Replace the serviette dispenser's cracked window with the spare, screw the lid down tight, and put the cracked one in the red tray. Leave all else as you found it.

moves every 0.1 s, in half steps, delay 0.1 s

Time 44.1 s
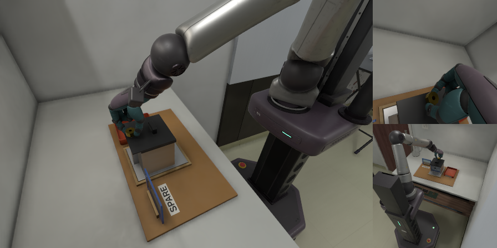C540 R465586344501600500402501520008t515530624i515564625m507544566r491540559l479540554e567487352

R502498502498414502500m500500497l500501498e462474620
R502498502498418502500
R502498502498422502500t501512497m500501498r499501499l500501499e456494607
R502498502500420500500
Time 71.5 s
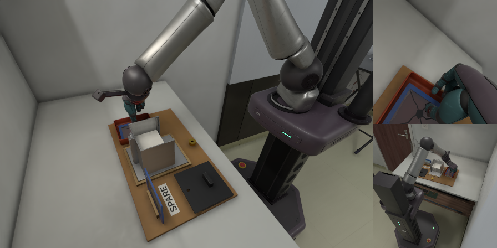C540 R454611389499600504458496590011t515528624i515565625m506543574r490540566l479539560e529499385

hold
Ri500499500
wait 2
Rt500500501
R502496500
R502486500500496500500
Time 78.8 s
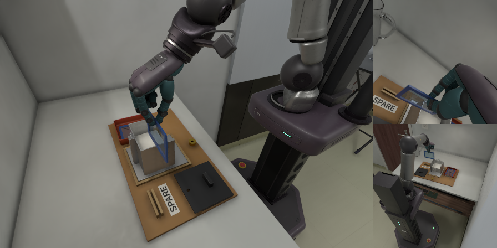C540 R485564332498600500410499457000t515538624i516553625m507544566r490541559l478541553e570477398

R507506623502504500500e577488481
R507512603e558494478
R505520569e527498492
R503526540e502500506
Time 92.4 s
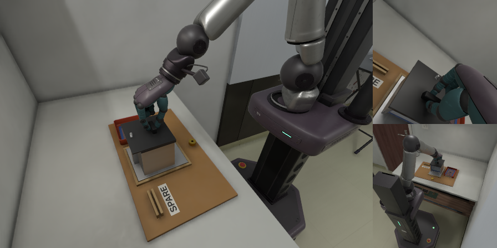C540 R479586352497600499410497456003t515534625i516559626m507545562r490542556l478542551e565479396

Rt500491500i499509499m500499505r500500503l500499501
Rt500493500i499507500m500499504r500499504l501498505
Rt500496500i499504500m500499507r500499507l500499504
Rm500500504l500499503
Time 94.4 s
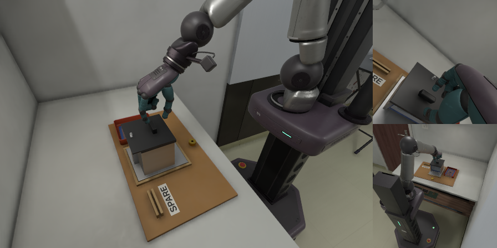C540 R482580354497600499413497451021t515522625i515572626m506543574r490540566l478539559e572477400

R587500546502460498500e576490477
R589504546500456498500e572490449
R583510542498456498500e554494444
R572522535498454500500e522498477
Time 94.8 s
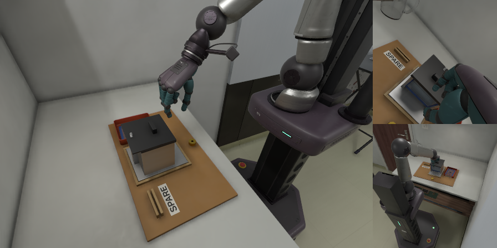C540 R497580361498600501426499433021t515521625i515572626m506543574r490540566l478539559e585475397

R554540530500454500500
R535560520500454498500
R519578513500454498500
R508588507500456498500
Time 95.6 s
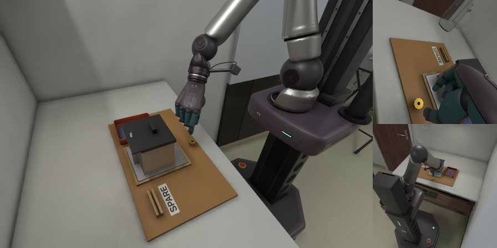C540 R508601367500600499470499405021t515521625i515572626m506543574r490540566l478539559e565484421

R502536500500484500500
hold
hold
hold
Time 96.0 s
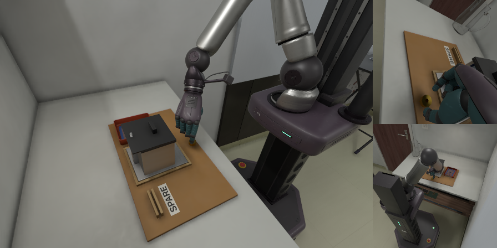C540 R508609367500600500482500402021t515521625i515572626m506543574r490540566l478539559e556490427

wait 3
R502498500
hold
hold
R500504498
R500512498
R500524498
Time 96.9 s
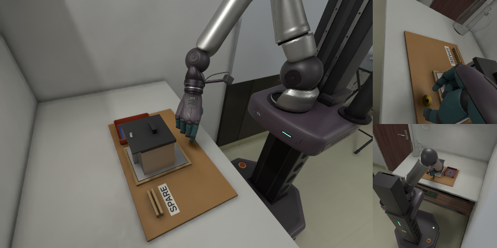C540 R508609367500600500482500402021t515521625i515572626m506543574r490540566l478539559e556490426

R500530500t500507500i500494500
R500530500
R500522500t500506500i500493500
Rt500505500i500493500
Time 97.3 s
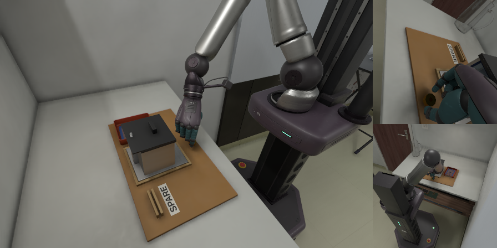C540 R508614367500600500482500402014t515526625i515568626m506543574r490540566l478539559e552493429

Rt500500499i500493500
R502502500t500501499i500497499
Rt500506499i501493498m500500499r500500499l501500499
Rt501509498i501493497m500500497r500500497l501500497
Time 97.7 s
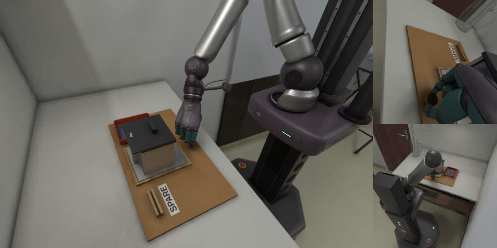C540 R508615367500600500482500402011t515527624i515563626m506543574r490540566l478539559e551494429

Rt501509498
R502496502i501493498m500500497r500500497
R502490502m500500497r500500497l500500498
R502480500i501492498m500500497l500500498
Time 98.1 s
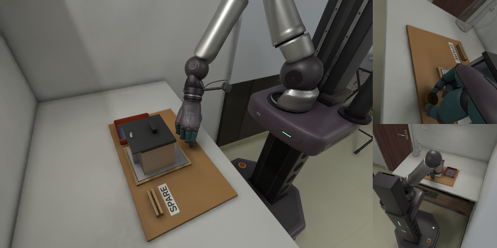C540 R508615367500600500482500402009t515529624i515563625m506543571r490540563l479540556e551494429

R502470500m500500497r500500497l500501498
R502464500
R500464500m500500497r500501498l500501498
R500474500
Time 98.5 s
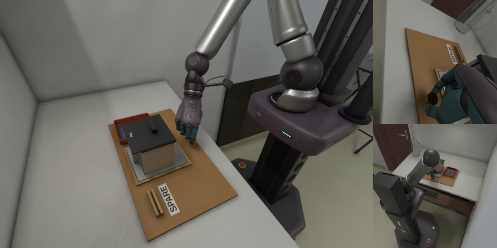C540 R508611367500600500482500402009t515529624i515563626m506544568r490540560l478540554e554491428

hold
R502494500m500501498r500501499
hold
hold
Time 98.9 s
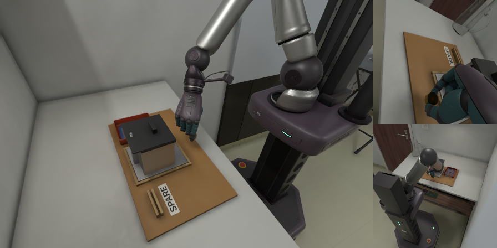C540 R508608367500600500482500402009t515529624i515563626m506544565r490541558l478541552e557489426

hold
R500488500500494500500
R500472500500490500500
R500446500500480500500
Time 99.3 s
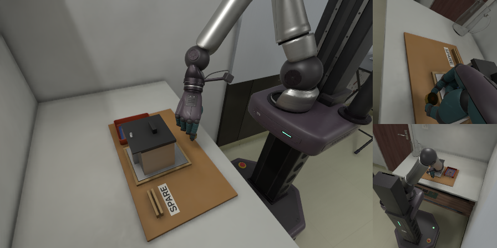C540 R508607367500600500484500401010t515529624i515563626m506545564r490542558l478541552e557489426

R502422500500470500500
R502400500500460500500
R498390498500456500500
R488398493500454500500
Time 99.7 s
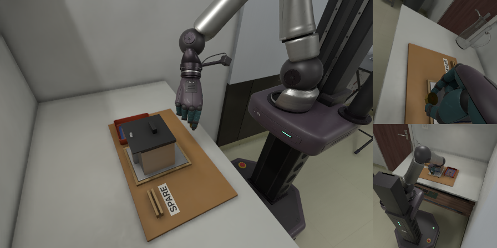C540 R508593367500600500502500400010t515529624i515563626m506545564r490542558l478541552e564485421

R475412486500454500500
R454438477500452500500
R436462465500452500500
R419482458500452500500
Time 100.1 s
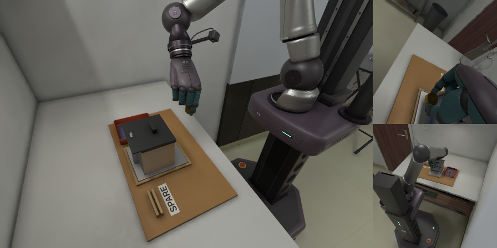C540 R503579364499600500530500405010t515529624i515563626m506545564r490542558l478541552e564484419

R411492454500454500500
R407498451500454500500
R405500449500454500500
R405500449502452500500
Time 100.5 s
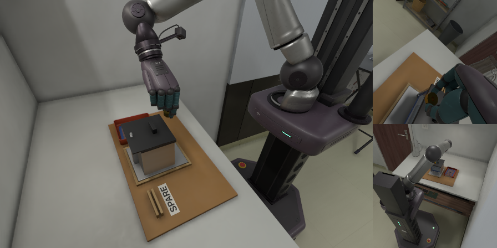C540 R487578356500600499555499417010t515529624i515563626m506545564r490542558l478541552e543494420

R407500449502454500500
R413500452500456502500t499507499r500501499
R423500456500460502500
R446502470500470502500
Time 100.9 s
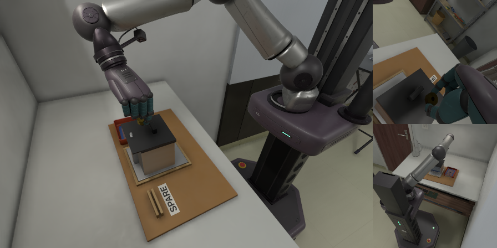C540 R471578347500600500576499435010t515529624i515563625m506545564r490542557l478541552e523509410

R469504484500480500500
R488504493500490500500
Rt501508498
R500500500500498502500
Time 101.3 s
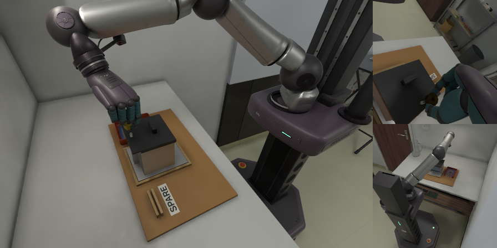C540 R465579344501600500583499444010t514529625i515563625m506545564r490543557l478541552e515517401

hold
hold
hold
R504508500
R504516502
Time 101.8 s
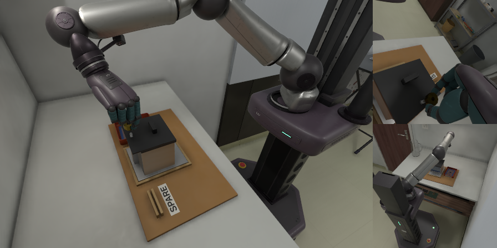C540 R465579344500600500583500445010t514529624i515563625m506545564r490543557l478541552e515517401

R504520502
R502518502t502507498
R502514500
R502512500
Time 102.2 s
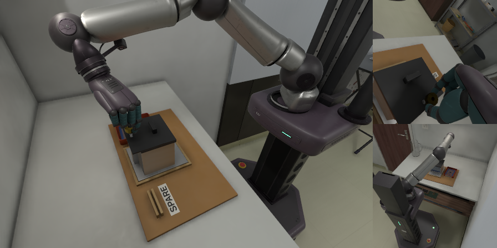C540 R465582344500600500583500445010t514529624i515563625m506545564r490543557l478541552e515518401

R502512500
R502512500
hold
hold
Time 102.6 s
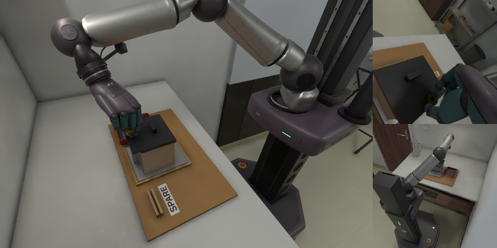C540 R465585344500600500583500445010t515529624i515563625m506545564r490543557l478541552e514519401

hold
hold
R502500500500528500500t500512497i502488497
R502500500500558500500t500514496i502485496l500501499
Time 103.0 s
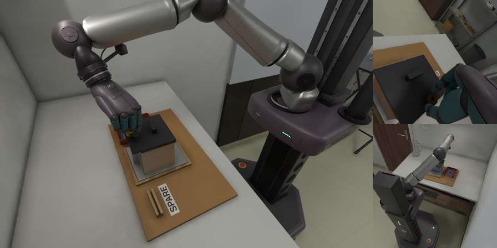C540 R465585344500600500583500444010t516529624i515563625m506545564r490543557l478541552e514519402

R502498502500594500500t500515496m500500499
R502498500500618500500t501515496r499501499
R502498500500634500500t502515496
R502500500498638500500
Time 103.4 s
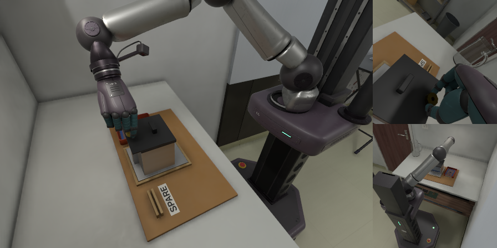C540 R465585344500600501541501409009t514529624i515562626m506545563r490543556l478542551e522511409

R502500502498640502500
R502500502500638502500
R504500502500628502500
R504502502500616502500
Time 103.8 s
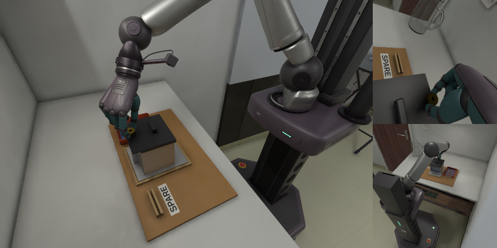C540 R465585344501600501461501408009t514529624i515563626m506545563r489543556l478542551e539494410

R504502502500604502500
R504500500500592500500
R504500500500582500500e556474388
R504500500502578500500e548486391
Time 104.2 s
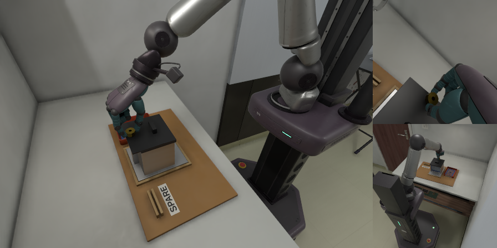C540 R465585344501600500415500447009t514530624i515563626m506545563r489543556l478542551e552483393

R504502500502576500500
R504500500502578500500e537502396
R502500500502578500500
R502502500504584500500
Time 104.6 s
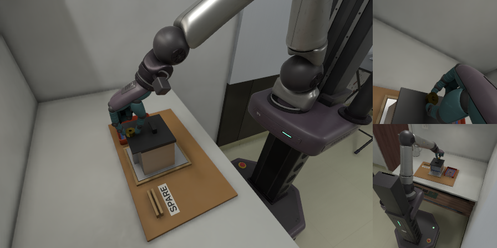C540 R465585344501600499400501491009t514530624i515564626m506545563r489543556l478542551e560482375

R502502500504602500500
R502500500504620500500e504548380
R502500500504634500500
R502500500504638500500
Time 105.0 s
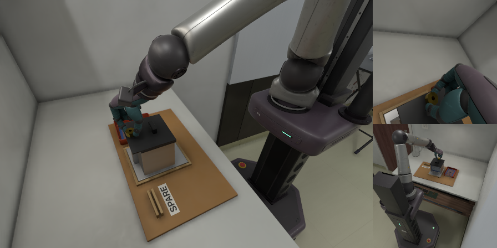C540 R465585344501600498413501550009t515530624i515564626m506545563r489543556l478542551e563486357

R502500500504640500500
R504500500502640498500
R504502500502640498500
R504502498500636496500t502510498i502489497
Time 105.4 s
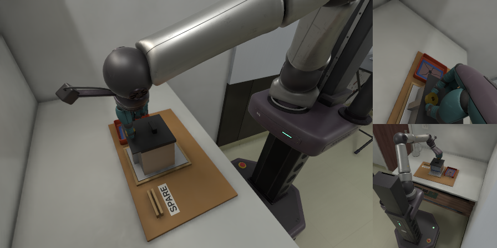C540 R465585345499600499479501598009t515530624i515563626m506545563r489543556l478542551e556499341

R504502498500620496500t501503499i501497499
R502502498500588496500t500499500i500501500
R502502498500528496500t500497500i499503500
R502502498500468498500t500495500i499506500m500500501
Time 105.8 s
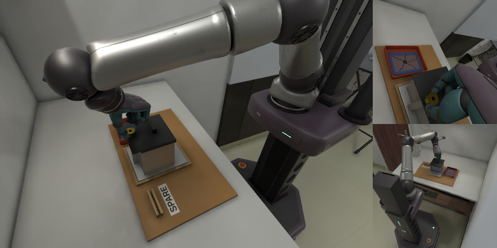C540 R465586345499600500543501590011t514528624i515565626m506545563r489543556l478542551e541513337

R504500498500416498500t501490500i500510499m500499505r500499502l500500503
R504496500500386500500t501495500i500507499m500499504r501497504l501498505
R504496502502370500500i500503500m500499507r500498507l501497504
R502498502502364500500i500499500m500500506r500500504l501498504e583410548
